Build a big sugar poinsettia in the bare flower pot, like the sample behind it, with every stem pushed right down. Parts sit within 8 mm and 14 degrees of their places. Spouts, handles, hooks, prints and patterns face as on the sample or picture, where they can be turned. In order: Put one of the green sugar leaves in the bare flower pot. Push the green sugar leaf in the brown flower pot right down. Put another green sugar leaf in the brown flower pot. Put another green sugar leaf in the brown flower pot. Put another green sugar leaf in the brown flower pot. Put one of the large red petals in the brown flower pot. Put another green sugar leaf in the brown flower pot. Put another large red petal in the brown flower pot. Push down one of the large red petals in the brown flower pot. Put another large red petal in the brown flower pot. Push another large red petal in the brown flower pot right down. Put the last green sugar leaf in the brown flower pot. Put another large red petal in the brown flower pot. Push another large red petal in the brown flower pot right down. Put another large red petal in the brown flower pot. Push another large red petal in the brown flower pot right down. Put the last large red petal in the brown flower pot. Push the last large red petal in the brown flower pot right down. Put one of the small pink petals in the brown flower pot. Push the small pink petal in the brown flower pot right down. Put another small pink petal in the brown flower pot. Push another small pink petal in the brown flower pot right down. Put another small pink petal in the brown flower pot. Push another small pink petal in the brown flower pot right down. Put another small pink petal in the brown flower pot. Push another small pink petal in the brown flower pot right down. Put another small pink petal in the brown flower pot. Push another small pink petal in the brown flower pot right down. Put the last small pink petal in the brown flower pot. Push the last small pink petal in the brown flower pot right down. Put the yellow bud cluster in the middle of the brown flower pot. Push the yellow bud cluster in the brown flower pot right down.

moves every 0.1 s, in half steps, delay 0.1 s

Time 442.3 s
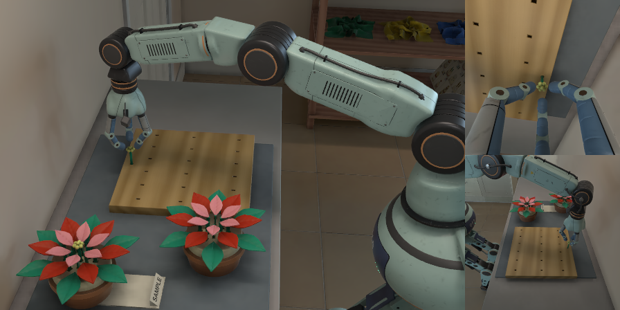C536 R444720568500600500407500537026t500479646i518510646m482510646e522642535

R500520500
R498512499
hold
hold
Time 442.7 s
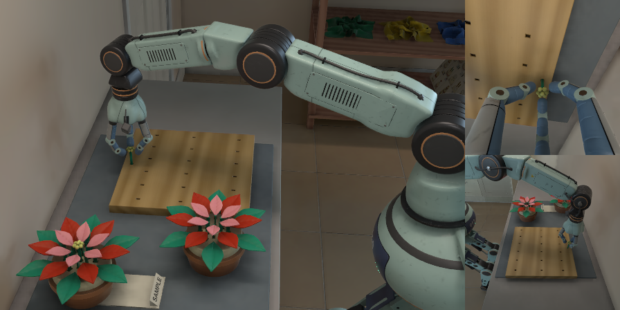C536 R444724568500600500407500538026t500479646i518510646m482510646e522644535

hold
Rt500502500i498499500m502499500
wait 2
Rt500502500i498499500m502499500
Rt500502500
Ri498499500m502499500
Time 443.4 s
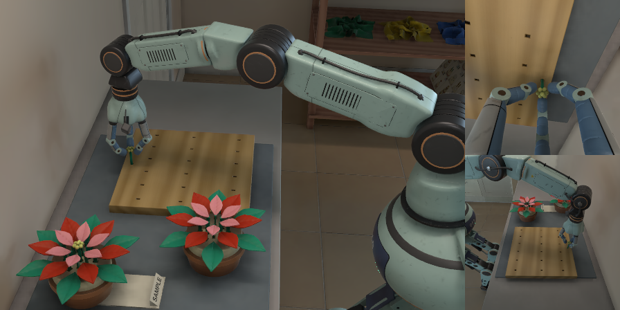C536 R444724568500600500407500538021t500481646i516509646m484509646e522644535

Rt500502500
Ri498499500m502499500
Rt500502500
Rt500503500i498499500m502499500
hold
Rt500503500i498499500m502499500
Rt500503500
R500500500t500504499i499498500m502498500
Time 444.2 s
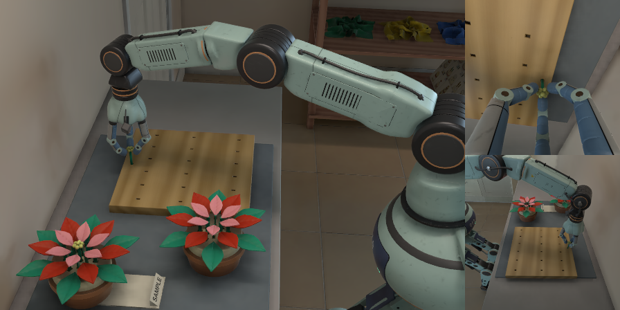C536 R444724568500600500407500538018t500484647i515509647m485509647e522644535

R500498500
R500496500
R500492500
R500490500
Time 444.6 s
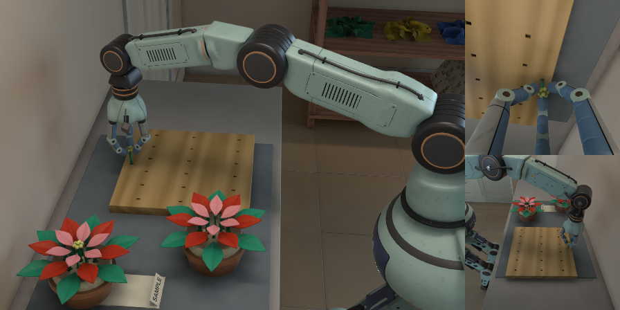C536 R444723568500600500407500538018t500485648i516509648m485509648e522644535

R500488500
hold
hold
hold
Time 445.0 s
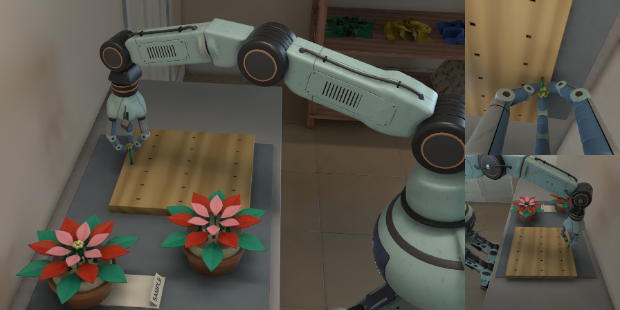C536 R444721568500600500407500538018t500485648i516509648m486509648e522643535

R500496500
R500492500
R500486500
R500480500
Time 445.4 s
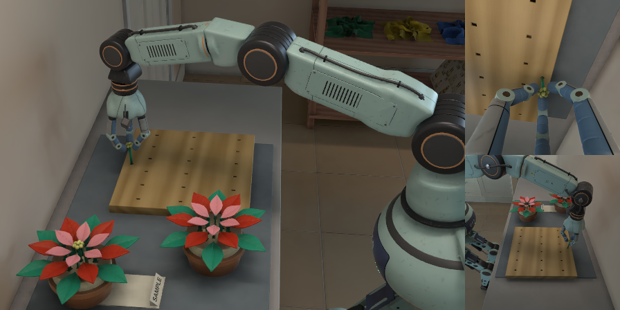C536 R444720568500600500407500538018t500485648i516509648m486509648e522642535

R500470500
R500464500
R502470501
R502478501
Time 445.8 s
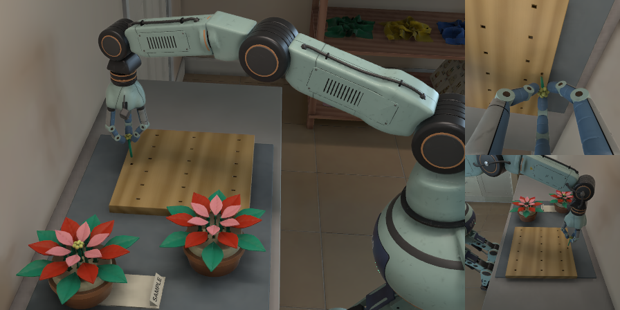C536 R444713568500600500407500538018t500485648i516509648m486509648e523640534

R500488500
hold
hold
R510494484500498500500
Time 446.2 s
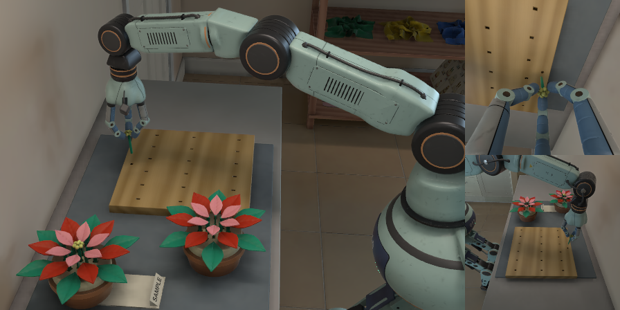C536 R444711568500600500407500538018t500485648i516509648m486509648e523639534

R524486464501496503500
R545474435501494503500
R561466414499492502500
R570460402499492502500
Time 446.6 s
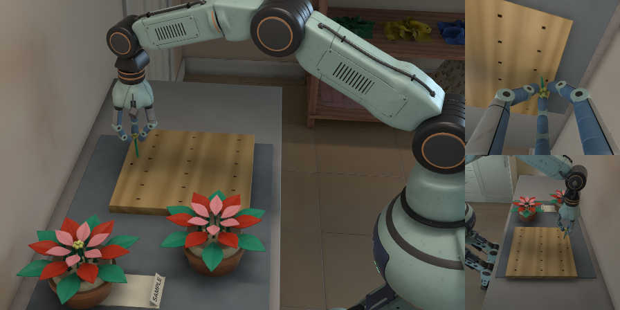C536 R451708558498600500406498534018t500485648i516509648m486509648e527624529

R574462397499490502500
R571462398499490502500
R572462396499490502500
R574462397500490500500
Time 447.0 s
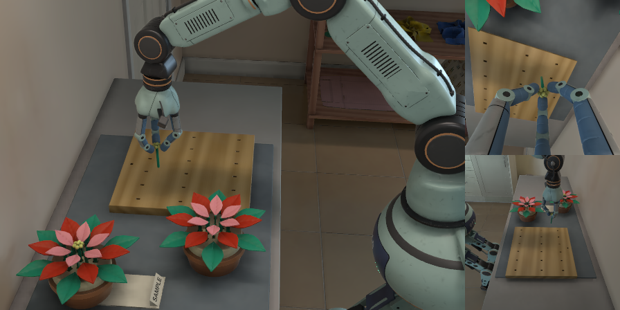C536 R466699536495600501404495528018t500485648i516509648m486509648e542600517

R573462399498492499500
R571464398497492501500
R572468396497490501500
R572484396498490499500
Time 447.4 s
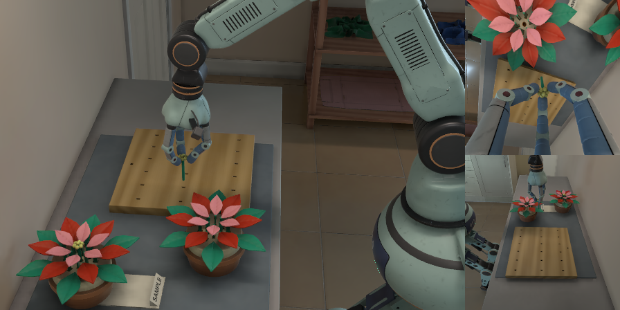C536 R483691514493600500402493521018t500485648i516509648m486509648e558585507

R568506399500490500500
R554536422498492499500
R537558445498496499500
R519558471498498499500
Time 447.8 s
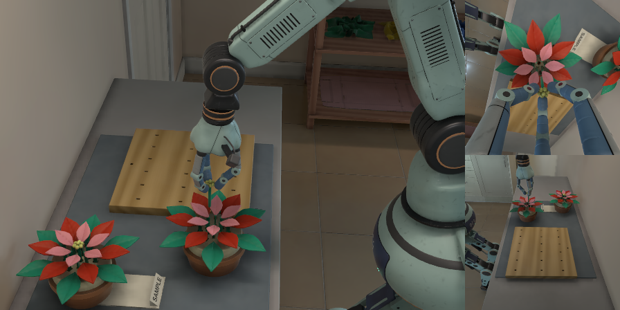C536 R496695496492600500401492515018t500485648i516509648m486509648e569579501

R509542488
R504522495
R501508498
hold
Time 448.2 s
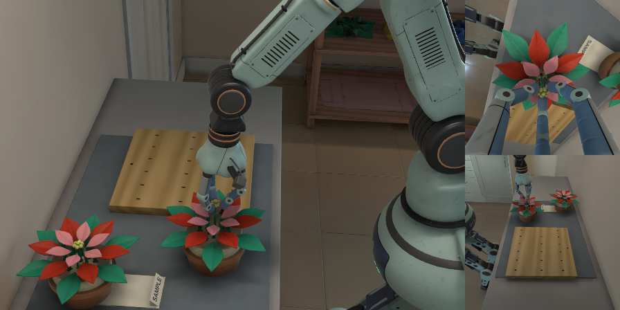C536 R498702493492600499401492514018t500485648i516509648m486509648e566581500

hold
R500508500
R498516499
R498516499
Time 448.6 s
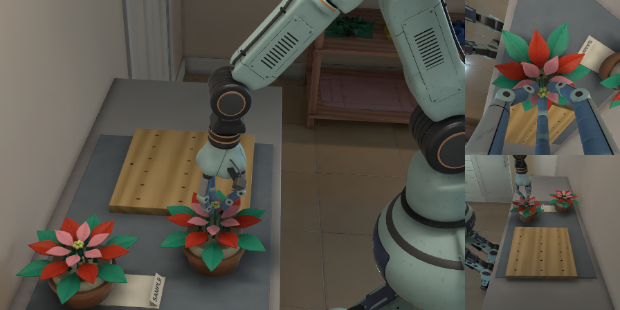C536 R498704493492600499401493514018t500485648i516509648m486509648e565581500

R497510501
R499506502
R499506502
R500504500498500499500
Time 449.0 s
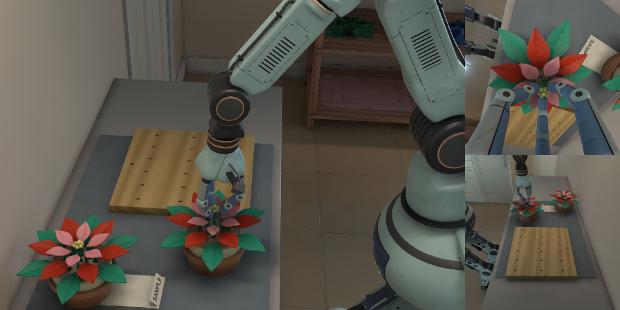C536 R498706493492600499401492514018t500485648i516509648m486509648e563582500

R500502500
hold
hold
R500504500500504500500t500502499i495497498m504497498
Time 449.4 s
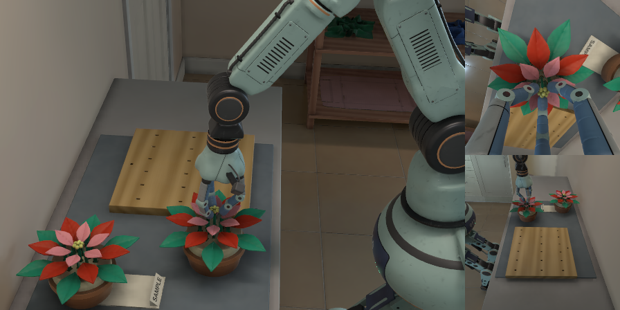C536 R498706493493600498401493514018t500485648i516509648m486509648e563582500

R500506500500508500500t500503498i494497498m505496498
R500508500t500504497
R500508500t500505497i494498498m505496498
Rt500506497
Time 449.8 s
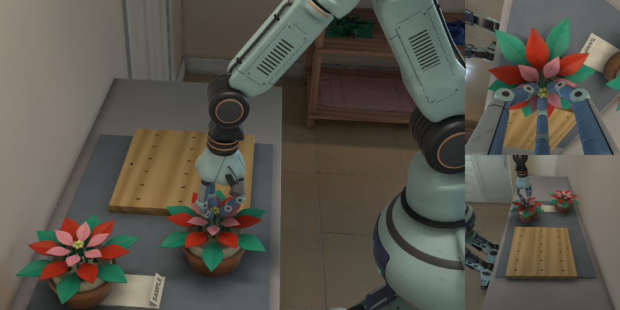C536 R498708493493600499402493518016t500485647i515508648m486508648e562583500

Rt500506497i494498497
hold
hold
Rt500500501i499498499m501499499
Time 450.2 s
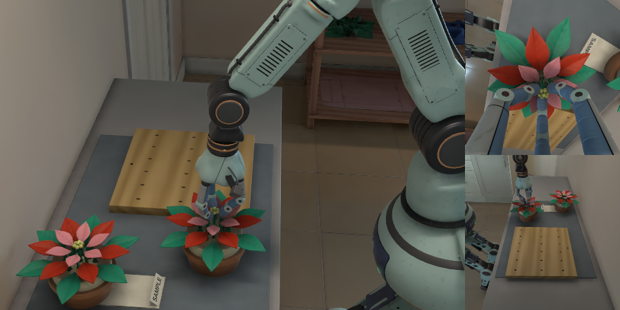C536 R498708493493600499402493517015t500487646i514509647m486508648e562583500

R500498500t500499500i500500501m501500500
R500496500t500498500i502501500m498501500
R500492500t500496500i503502500m497502500
R498486499502490494500t500494500i504502499m495503499
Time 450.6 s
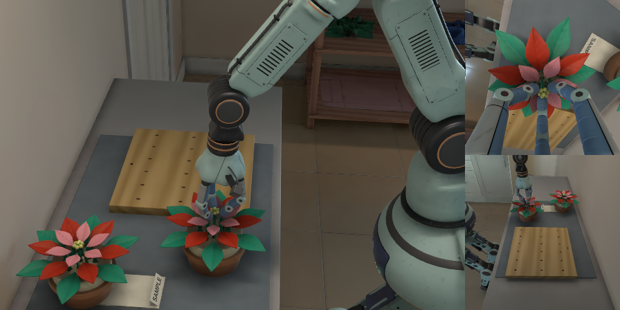C536 R498707493493600499402493517019t500484646i516510648m484509648e562583500

R496482499502480490500t500496500i503501499m497502499
R496486499502480490500i501500499
R497490501501486492500m500500499
R500494500
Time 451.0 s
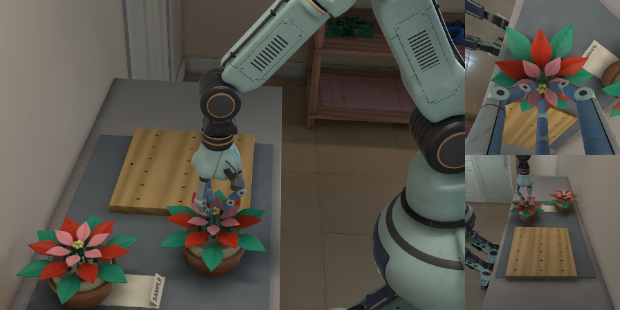C536 R497704493499600499400499506027t500480646i519511647m481511647e562583499

R500498500501498498500m501500500
hold
hold
Rt500508501i494496501m506496500
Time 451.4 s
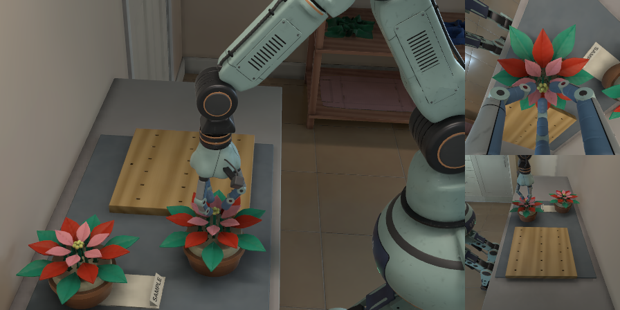C536 R497704493500600500400500504026t500480646i518511647m482510647e561583499

Rm506497501
Rt500509500m506497500
Ri493496499m506497499
Ri495497499
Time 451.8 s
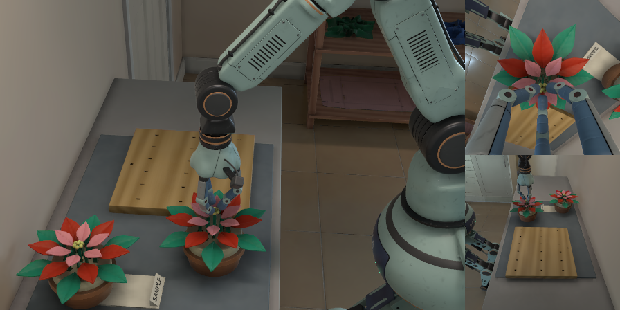C536 R497704493500600500400500504011t500489647i513507648m488507648e561583499

hold
hold
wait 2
R500504500
R500508500
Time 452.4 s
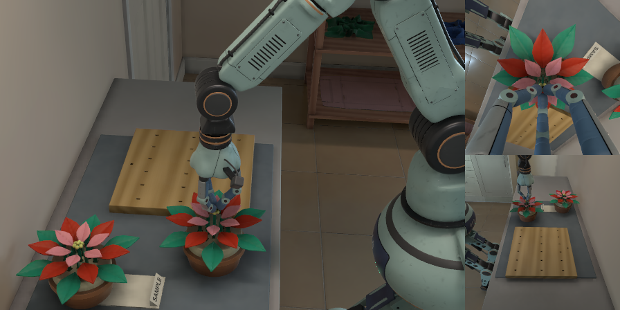C536 R497704493500600500400500504004t500490647i509505647m491505646e561583499

R500510500
R502510501
R502510501m500499501
R500512500
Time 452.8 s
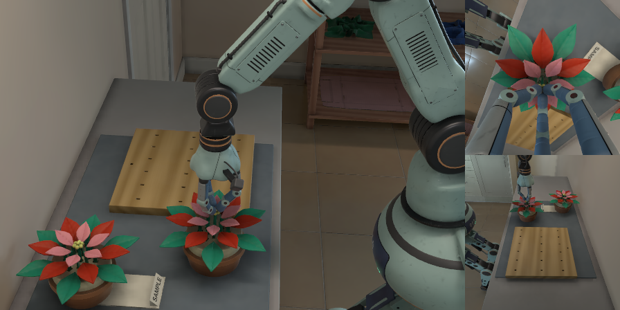C536 R497705493500600500400500504004t500490647i509505647m491505646e560584499

R500512500i499500499m501498500
R500510500m502498499
Rm503499498
Rt500501500m504499498
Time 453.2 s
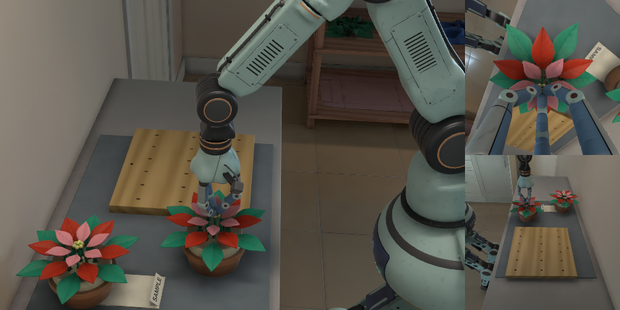C536 R497707493500600500400500504004t500490647i508505646m491505647e559584499

R500504500
Ri501500501m499501501
hold
R502506501i501500502m498501501
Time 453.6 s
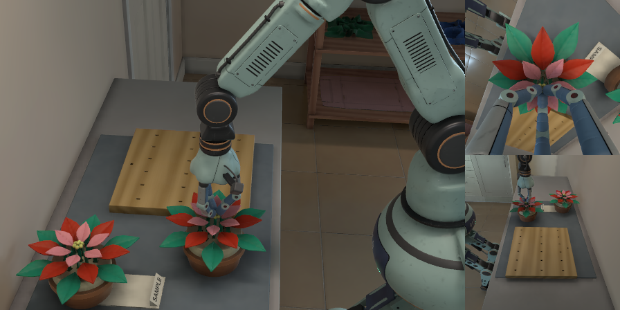C536 R497707493500600500400500504003t500490647i508505646m492505646e559585499

R502508501t500499499m497500500
R500510500i499500500
R500510500i498499498m499499499
R500510500
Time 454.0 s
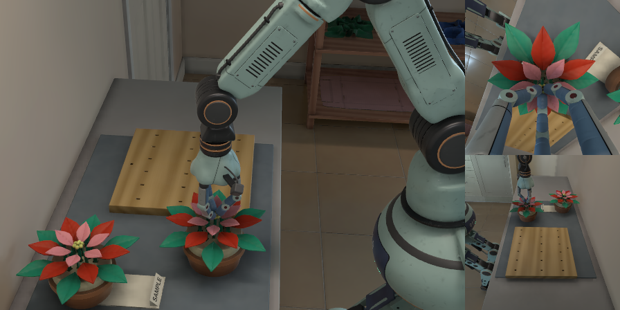C536 R497708493500600500400500504006t500490646i509505648m489505647e558585499

Rt500501502m505499500
R500508500m507499499
Rt500502502m508499499
Rt500502501m510498497
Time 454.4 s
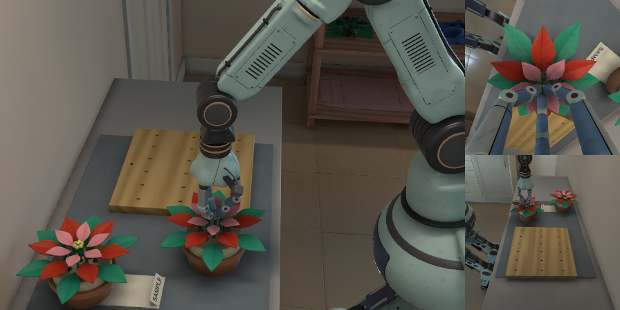C536 R497709493500600500400500504006t500490647i509505647m489506648e558585499

Rt500502500i497498499m511497496
R500504500t500501498i496498499m511495494
R500498500
R500492500
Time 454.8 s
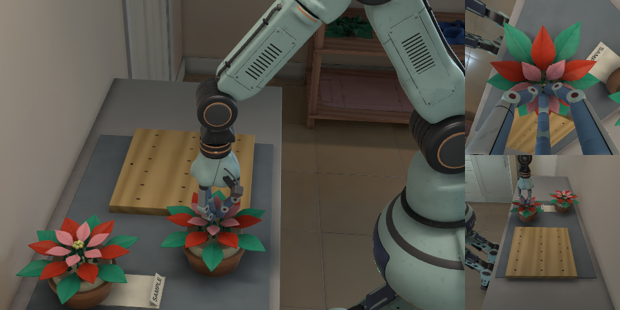C536 R497709493500600500400500504005t500491648i511505648m493507648e558585499

R500482500t500500499i496500498m497498499
R500476500i497500498m493500501
R500474500i498500499m495501501
R500478500i501500500
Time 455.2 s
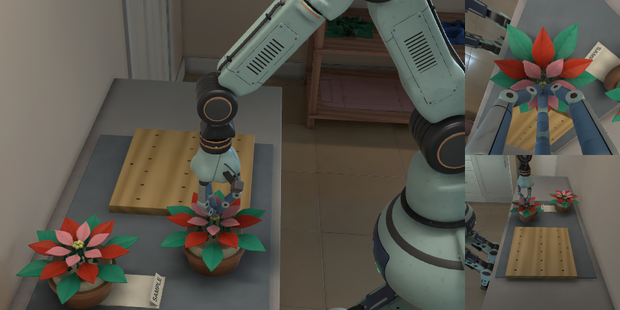C536 R497706493500600500400500504003t500490647i508505647m493504646e560584499

R500486500i501500500
hold
hold
hold
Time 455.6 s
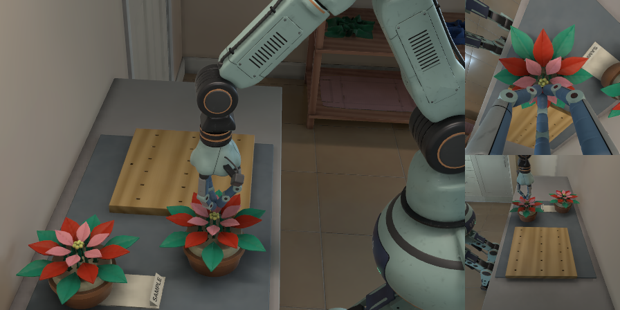C536 R497702493500600500400500504004t500490646i508505646m491505646e562583500

R501478503t500487500i511506500m489506500
R502456511t500478500i519511500m481511500
R509450550
R517456593t500489500
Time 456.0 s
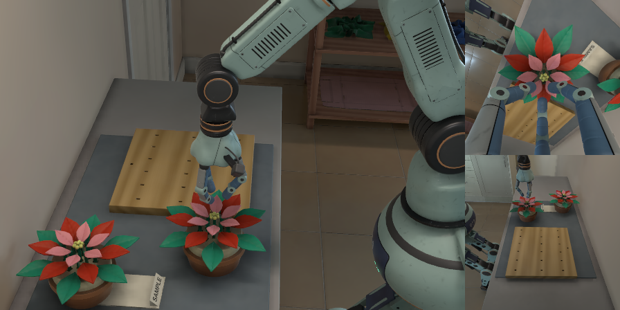C536 R498696495500600500400500504032t500475646i520511646m480511646e565581500

R522462621
R525468626
R522472614
R520476599
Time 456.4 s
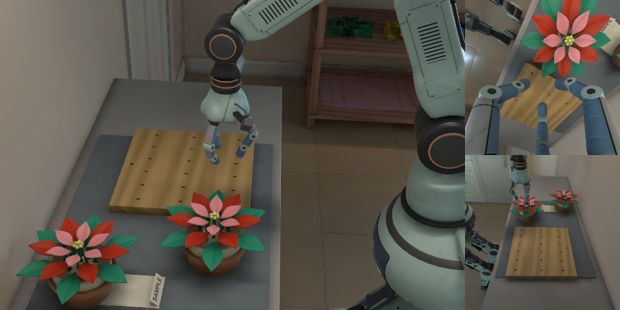C536 R502688521500600499400500504047t500468646i527516646m472516646e572578506

R515484576
R508490550
R504494525
hold
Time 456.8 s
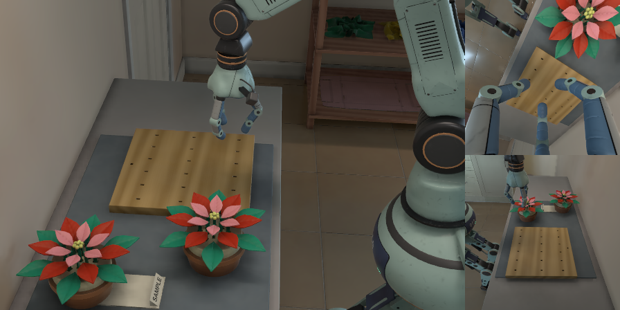C536 R504685535500600499400500504048t500468646i527516646m472516646e574578509

hold
hold
hold
hold
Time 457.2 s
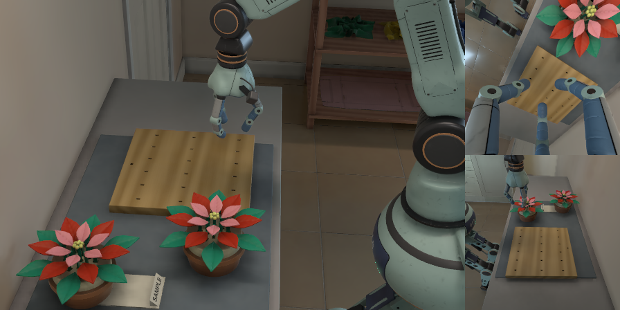C536 R505685535500600499400500504048t500468646i527516646m472516646e574578509

hold
hold
hold
hold
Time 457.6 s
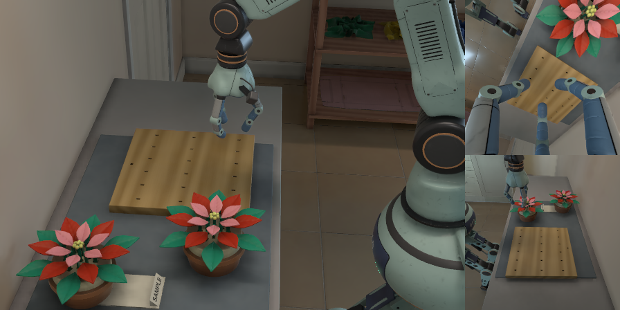C536 R505685535500600499400500504048t500468646i527516646m472516646e574578509

hold
hold
hold
hold
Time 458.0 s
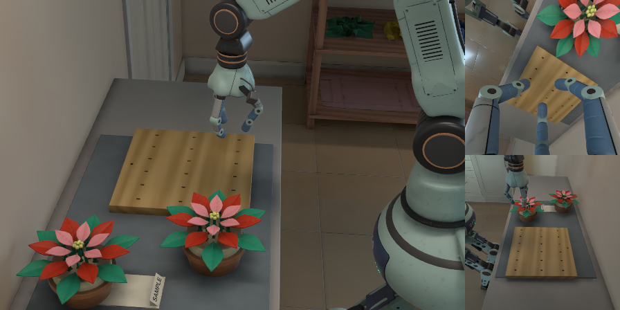C536 R505685535500600499400500504048t500468646i527516646m472516646e574578509

done
